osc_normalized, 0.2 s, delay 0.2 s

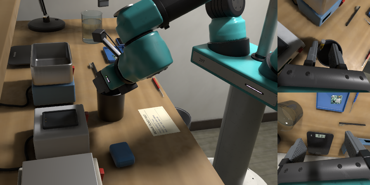R 598 -288 1062, 0 0 -100, 0 100 0, 94. L 773 110 964, 15 -75 -64, -97 -24 6, 30. Camera 1110 751 1358, -49 -71 -50, -84 54 5

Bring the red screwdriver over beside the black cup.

[0.000, 0.000, 0.000, 0.000, 0.000, 0.000, -1.00, -0.148, -0.031, 0.064, 0.184, -0.016, -0.092, 0.36]
